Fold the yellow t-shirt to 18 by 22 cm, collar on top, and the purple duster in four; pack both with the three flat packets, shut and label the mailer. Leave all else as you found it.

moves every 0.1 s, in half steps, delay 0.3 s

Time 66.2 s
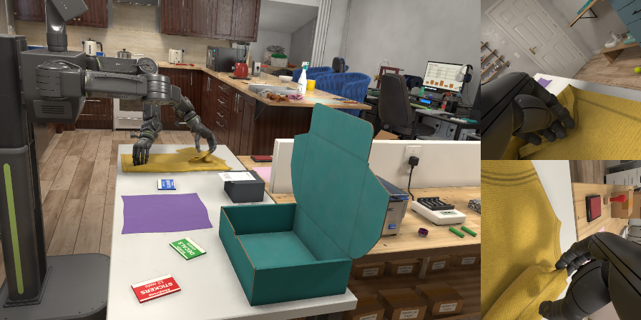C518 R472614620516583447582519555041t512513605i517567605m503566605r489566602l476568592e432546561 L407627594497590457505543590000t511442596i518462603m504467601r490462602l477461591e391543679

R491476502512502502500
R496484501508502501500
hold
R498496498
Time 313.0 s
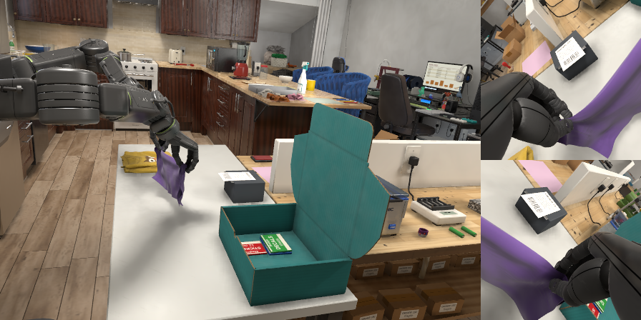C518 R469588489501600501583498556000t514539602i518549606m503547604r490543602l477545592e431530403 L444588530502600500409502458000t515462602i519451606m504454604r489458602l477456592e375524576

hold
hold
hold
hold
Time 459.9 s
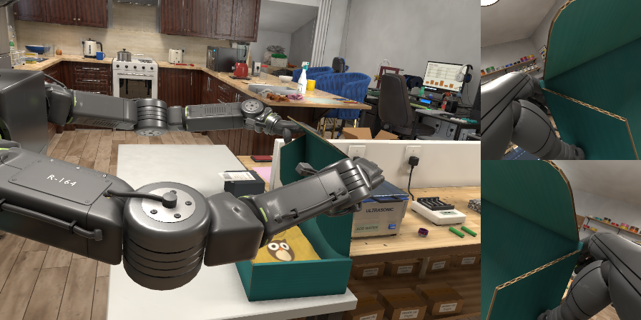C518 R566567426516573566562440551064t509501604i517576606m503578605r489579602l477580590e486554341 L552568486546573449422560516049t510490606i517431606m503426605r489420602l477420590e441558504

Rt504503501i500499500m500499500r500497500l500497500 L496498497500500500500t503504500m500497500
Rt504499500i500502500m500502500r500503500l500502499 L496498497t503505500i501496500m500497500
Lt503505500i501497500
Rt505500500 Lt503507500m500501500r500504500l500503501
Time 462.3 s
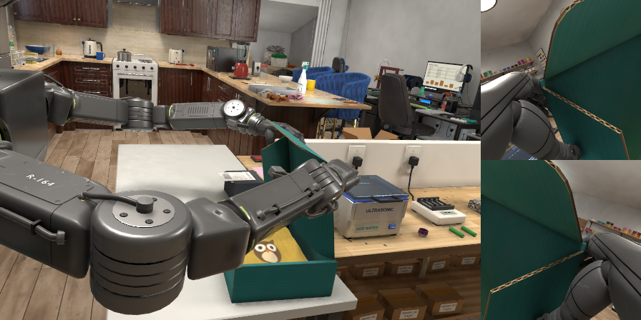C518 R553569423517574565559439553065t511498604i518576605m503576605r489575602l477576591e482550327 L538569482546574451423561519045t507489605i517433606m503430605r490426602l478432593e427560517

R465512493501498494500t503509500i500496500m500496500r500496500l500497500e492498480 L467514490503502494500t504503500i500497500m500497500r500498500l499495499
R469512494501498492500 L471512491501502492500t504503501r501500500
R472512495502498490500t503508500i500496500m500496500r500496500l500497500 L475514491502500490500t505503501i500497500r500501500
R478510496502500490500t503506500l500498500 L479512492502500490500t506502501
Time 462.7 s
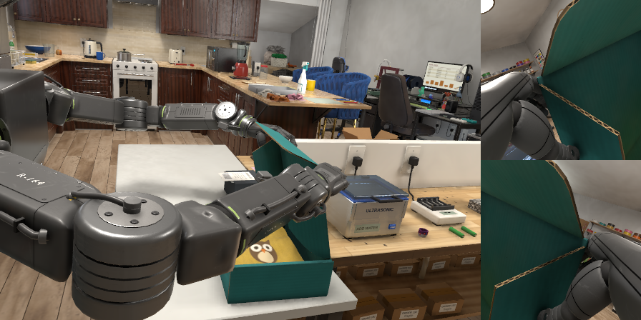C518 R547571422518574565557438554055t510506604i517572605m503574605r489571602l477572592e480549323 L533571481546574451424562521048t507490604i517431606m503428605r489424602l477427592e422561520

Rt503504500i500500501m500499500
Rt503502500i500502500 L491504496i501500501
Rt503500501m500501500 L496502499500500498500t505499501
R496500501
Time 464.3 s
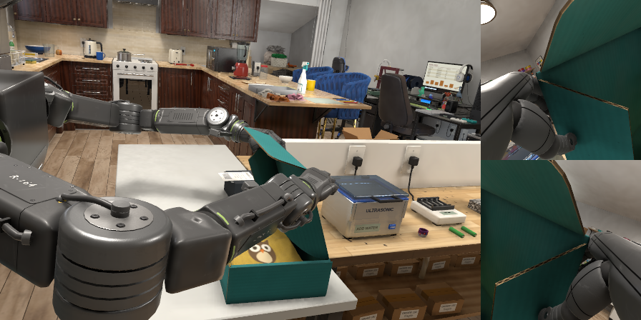C518 R544573421521572566553435554053t510506604i517572605m503571605r489567602l477569592e478549320 L529573480550572452428565522023t511478603i518440605m503443604r490441602l477440592e419564521

Lt502502500i500499500
hold
Lt502502501i500499500
Rt503501500
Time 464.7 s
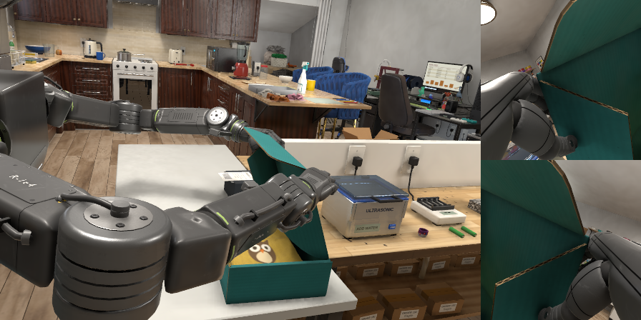C518 R544573421521572566553435554053t510506604i517572605m503571605r489567602l477569592e478549320 L529573480550572452428565522027t510480604i518439605m503442605r490444602l477442591e419564521

hold
hold
R492504499503500494500 L493504497501500494500t503500500i500499500
R484506497504500491500 L487506495502500488500
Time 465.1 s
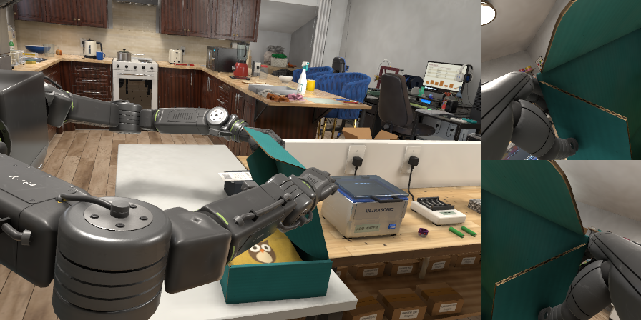C518 R544573421521572566553435554053t510506604i517572605m503571605r489567602l477569592e478549320 L529573480550572452428565522031t509483604i518438605m503441605r490444602l477442591e419564521

R478510496505500485500 L479512492503500484500
R472512495504500480500 L475514491504500480500
R471516494506500479500 L471516491506500479500
R469518494506500477500 L471518491506500477500
R469520494506500477500e481548484 L471520491506500477500
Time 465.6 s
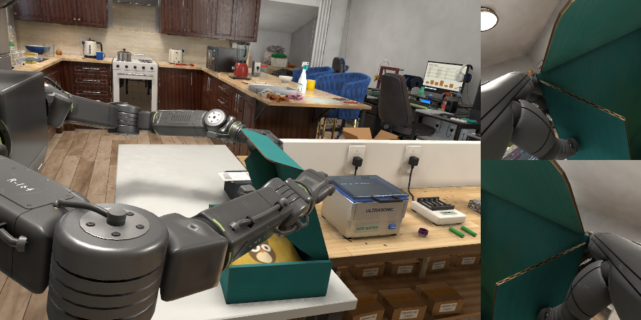C518 R542574421525570567550431553053t510506604i517572605m503571605r489567602l477569592e477551318 L527574480554569453432569523031t509483604i518437605m503441605r490444602l477442591e415568522

R469520492507500475500 L471520491504500476500
R471520492507500475500 L471522491505500474500
R471522494507500475500 L471524491505500474500
R471522494507500475500 L473524491505500474500
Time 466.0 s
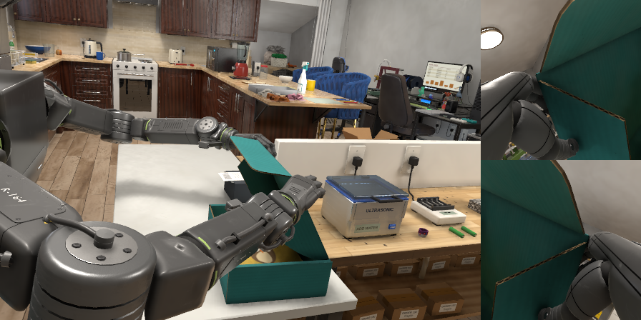C518 R538576420532565569542425551053t510506604i517572605m503571605r489567602l477568592e475555315 L524576479561565455440575526032t509483604i518437605m503441605r490444602l477442591e412573521

R471524494506500477500 L473526493507500475500e474566465
R472524495506500477500 L475526491507500475500
R474526495507500475500 L475528493507500475500
R474528495507500475500 L477528492504500476500
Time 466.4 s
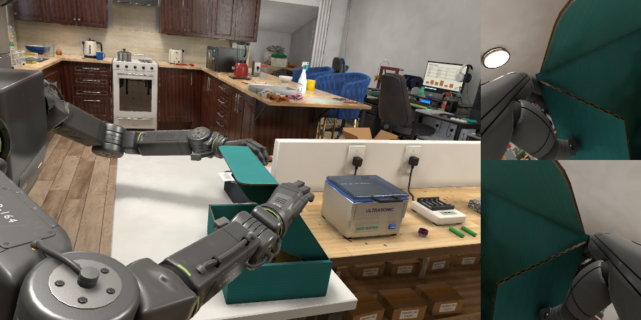C518 R534579418541557571531418549053t510506604i517572605m503571605r489567602l477568592e472561313 L519580478570557456450582528032t509484604i518437605m503441605r490444602l477442591e406584518

R474528495507500475500 L477530494504500476500
R476528496506500477500 L479530494505498474500
R478530498506500477500 L481530494505498474500
R480528496506500477500 L481530494504498476500
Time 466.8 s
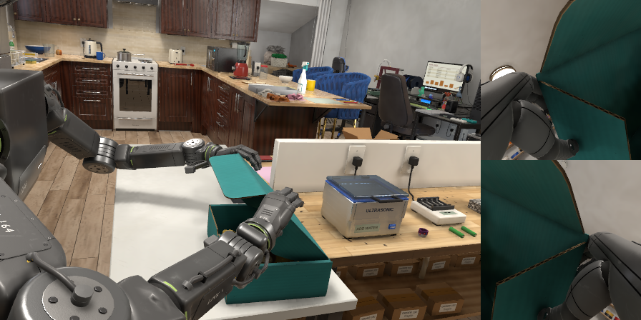C518 R530584417549548573518413545053t510506604i517572605m503571605r489567602l477568592e469566312 L515584477577547458463588531032t509484604i518437605m503441605r490444602l477442591e401596509

R480528496506500477500 L483530495506500479500
R484526497506500481500 L485528495504500480500
R486524499505500483500 L489524496503500482500
R488518500505500487500 L491518496503500486500
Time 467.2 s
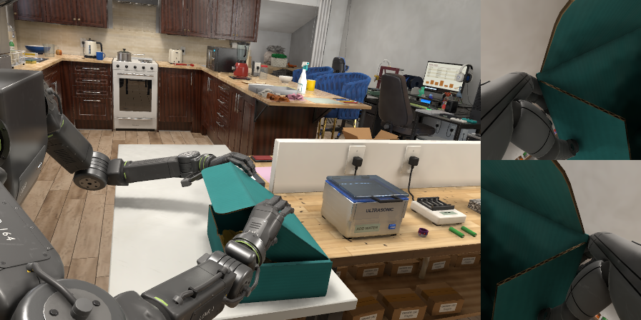C518 R527587417554540574508410543053t510506604i517572605m503571605r489567602l477568592e469568312 L513588476583539459474590534032t509484604i518437605m503441605r490444602l477442591e399603502

R492512500502500490500 L493514497502500490500
R494506501501500494500
L498504498501500496500
hold
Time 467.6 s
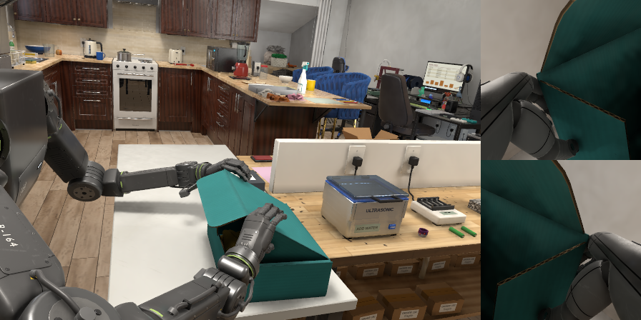C518 R525591416558532575498408540053t510505604i517572605m503571605r489567602l477568592e468572313 L511592476586531460483592536032t509484604i518437605m503441605r490444602l477442591e398608494

hold
hold
R501500496 L498502502502502500500t502499500
R501500492t503501501m500501500r500501500l500502501 L495504505506504501500t501500500
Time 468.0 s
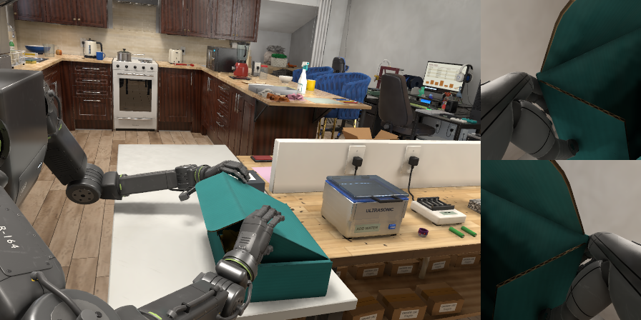C518 R525592416559530575496408540054t510505604i517572605m503571605r489567602l477568592e468572313 L510592476587530460485592537032t509484604i518437605m503441605r490444602l477442591e398609494

R503498486i500501500m500502500r500504500l500505501 L495504507512506502500t500501500i500499500r500499500l500499500
R503494482t503499501i500502500m500503500r500507500 L494502509518508503500t500502500i500498500m500498500r500498500l500498500
R504490478m500503500r500507500l500503500 L496502509522510504500t501503500i500498500m500497500r500497500l500497500
R505486474t502499500i500503500m500503500r500505500l500504499 L496500511525512507500t501504500i500497500m500496500r500497500l500497500
R506484471i500502500 L496498509525514507500t501506500i500495500m500492500r500493500l500493500e513462547
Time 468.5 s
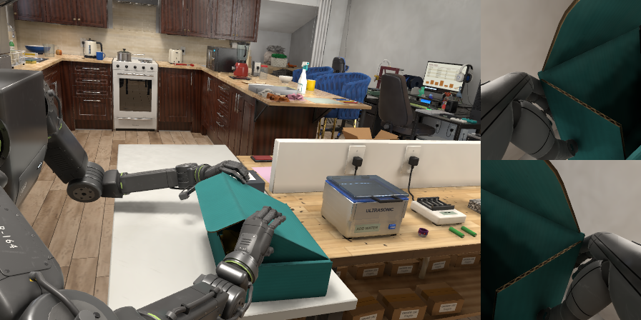C518 R525592414559530575496408540056t511504605i517573605m503573605r489571603l477573592e467571312 L510593476585533459486590542033t508484604i518436605m503441605r490443602l477442591e398607496

R504480468t500498500i500503500m500503500r500503500l500504499 L497496507525514507500t502509501i500490500m500489501r500487500l500485500
R501470472497496507500t500498500 L499494508526514505500i500490500m500490501r500487500
R499462475495494515500 L499494506522512504500t502505500i500494499m500494500r500490500
R497468483495494515500 L499494504516508503500t502502500i500499500
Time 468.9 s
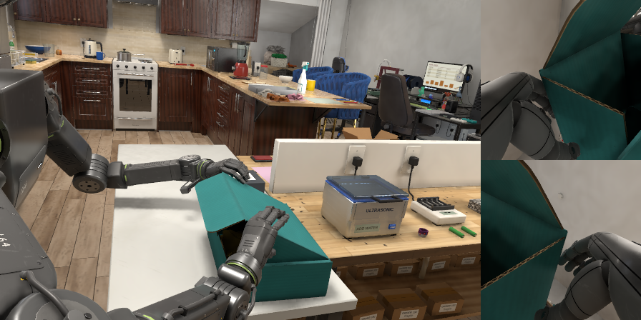C518 R526590410559530575496408540060t513503605i518576605m503576605r489576603l477577591e466569310 L510594478581541459486582555047t510490604i517429605m503433605r489436602l476433592e400602503

Li500502500
hold
hold
R498498500
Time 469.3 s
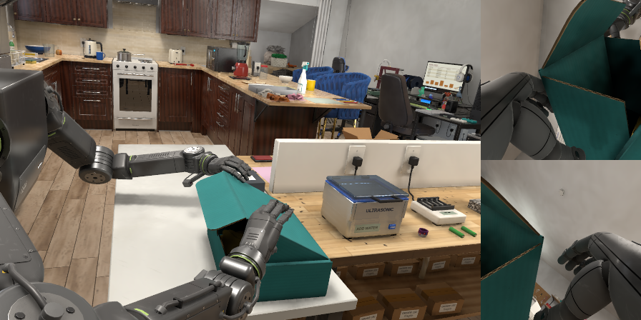C518 R526585407554536576501409542063t513502605i518577605m503577605r489577603l477577591e465565306 L510593479578547459488576563058t512495604i517423605m503427605r489426602l476425591e401598507

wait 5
R495484495497498507500t500498500i500501500m500501500r500501500l499503499
R494470491495496517500t500497500i500503500m500503500r500503500l499504498
R492460488493494525500 Li500501500
R490458488493494527500t500497500i500503500m500503500r500503500l500503499
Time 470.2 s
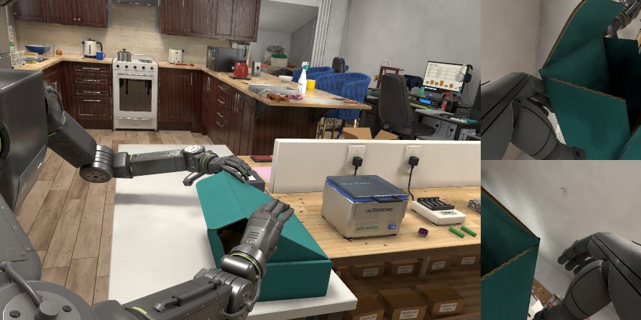C518 R526585407554537576502409542063t513502605i518577605m503577605r489577603l477577591e465563305 L510593479578547459488576564057t513495604i517424605m503427605r489426602l476425591e402598507

R490460490492496529500 Li501502500
R489462492492496529500t500497500i500503500m500503500r500503500l500504498
R489466492492498531500i500502500
R487468493494498531500t500498500i500502500m500503500r500503499l500503499
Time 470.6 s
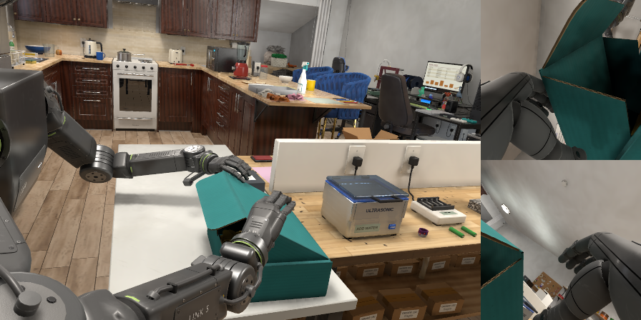C518 R525580405547545576511412546069t513499605i518580605m503580605r489580603l477579590e464559302 L510593479578547459488576564057t513495604i517424605m503427605r489426602l476425591e402598507

R486472497494500531500
R486476501494500531500t500498500i500502500m500502500r500503500l499504498
R482478509492500531500
R481480517492498531500t500497500i500503500m500503500r500502500l499502499 Li500501501
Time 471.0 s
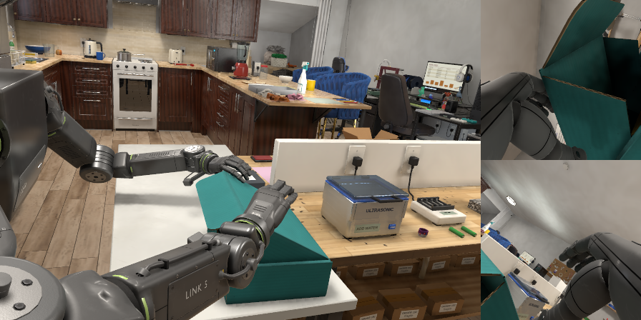C518 R524575404537556575525417549075t513496605i518583605m503583605r489583602l478581589e462553300 L510593479578547459488576564057t513495604i518425605m503427605r489426602l476425591e402598507

R477480526492498531500
R473482534490496531500t500498499i500502499m500503500r500502500l500502499
R471484543488496530500 Li500502500
R468484549486494530500t500498500i500503499m500502500r500503500l500502499
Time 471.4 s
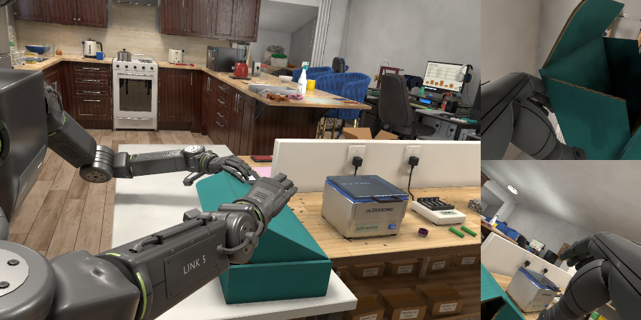C518 R521572405526564572540425553080t512493604i518586605m503585605r489586602l477585587e462549299 L510593479578547459488576564057t513495604i518425605m503427605r489426602l476425591e402598507

R468486553487496528500
R469488555485496526500
R471490556483498525500
R471492556479498525500
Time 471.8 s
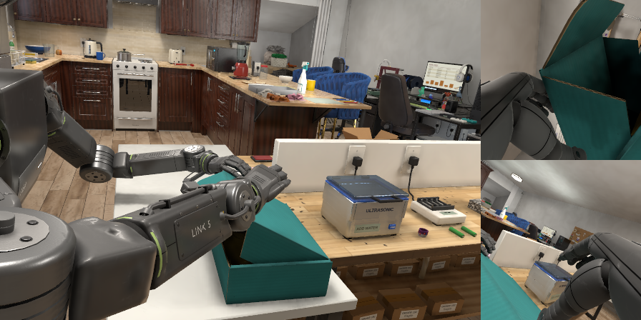C518 R516569412510572568552437559081t512491604i518586605m503588605r489589602l476587586e467541303 L510593479578547459488576564057t513495604i518425606m503427605r489426602l476425591e402598507

R473494556478500522500
R473498558476502520500
R472500560474504518500
R472502564471506515500 Li500502499
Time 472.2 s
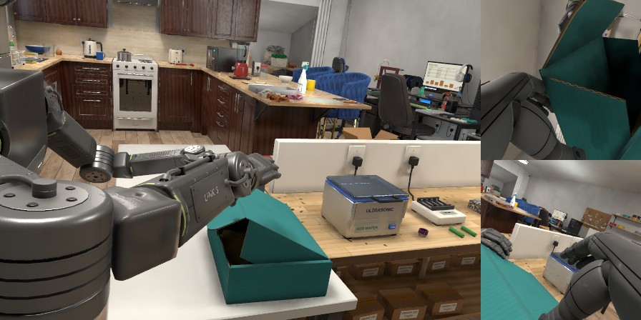C518 R512568420500579562558450564081t512490603i518588605m503589605r489590602l476588586e471539308 L510593479578547459488576564057t513495604i518425606m503427605r489426602l476425591e402598507

R471502566470506511500e539462585
R473502566468508508500e536456592
R473504566467510504500 Li500501500
R472506564465512500500
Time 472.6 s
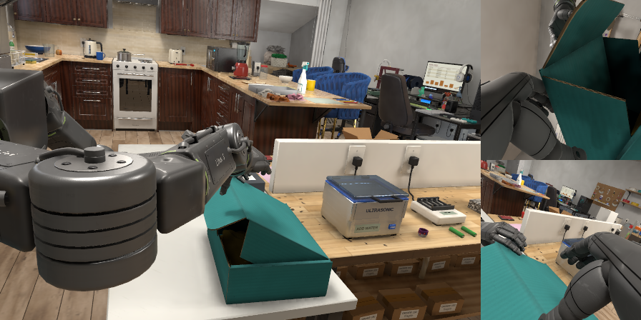C518 R507568429491586550564467569081t512490603i518588605m503589605r489590602l476588586e478536318 L510593479578547459488576564057t513495604i518425605m503427605r489426602l476425591e402598507

R474508560466514496500
R475512558467516494500
R477518557467520492500 L498498500i501502501
R477522555467522490500
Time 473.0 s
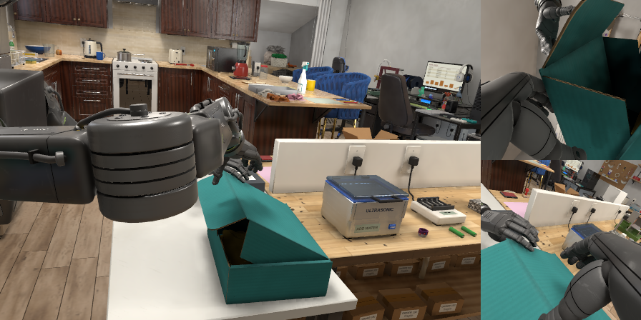C518 R503570441490595531569484570081t512490603i518588605m503589605r489590602l476588586e484527337 L510593479578547459488576564057t513495604i517425605m503427605r489426602l476425591e402598507

R478528553468524486500e496470617
R481534547470522484500e491476614
R485534538479516484500
R489534524490510486500
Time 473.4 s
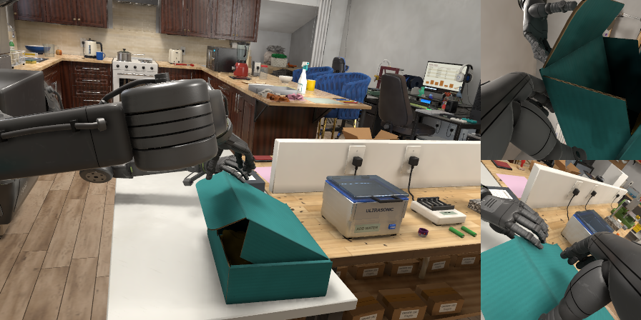C518 R500573449496599515575493566081t512490603i518588605m503589605r489590602l476588586e485523351 L510593479578547459488576564057t513495604i518425605m503427605r489426602l476425591e402598507

R493530515 Li500502500
R497530507
R497526506500500498500
R498522502
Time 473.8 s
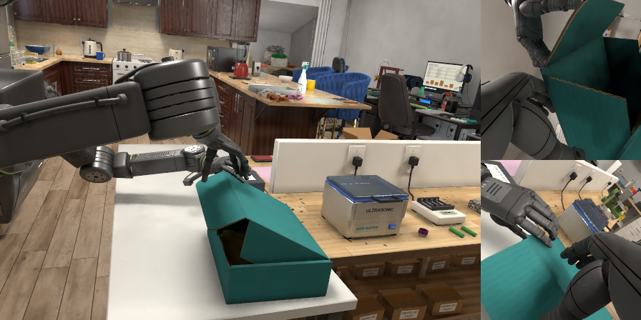C518 R498579456506600502581494558081t512490603i518588605m503589605r489590602l476588586e484521367 L510593479578547459488576564057t513495604i518425606m503427605r489426602l476425591e402598507

R498516500
R498510498
Li500502500
hold
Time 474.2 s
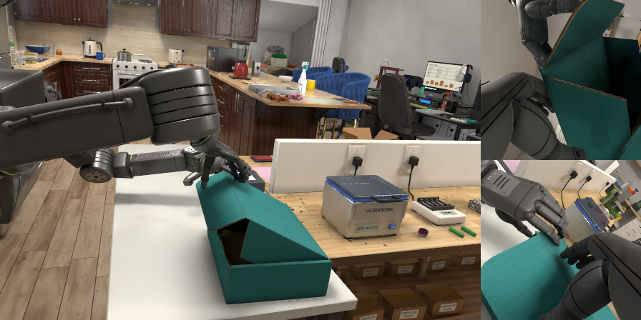C518 R497583457507600502581493558081t512490603i518588605m503589605r489590602l476588586e484523369 L510593479578547459488576564057t513495604i518425605m503427605r489426602l476425591e402598507

Ri500501500
Li499501500
Li499500500
R498500498
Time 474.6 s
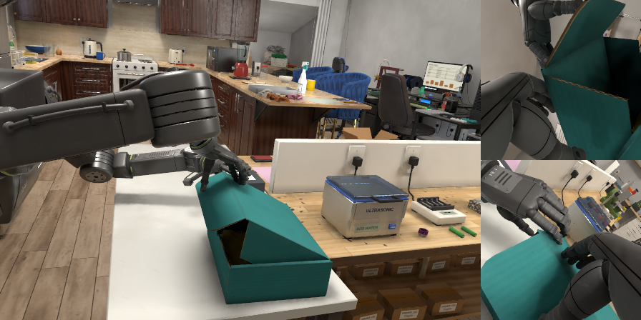C518 R497584457507600502581493558081t512490603i518589604m503589605r489590602l476588586e484523369 L510593479578547459488576564057t513495604i517426605m503427605r489426602l476425591e402598507

Li500499500
hold
R499500496 Li501501500
hold
R501500496
hold
Ri500499501
hold
Ri500498501
L498494502499500504500i499500500m500499500r500499500
L499482506499498508500
L501472514499494514500t500502500i500498500m500498500r500498500l501498500
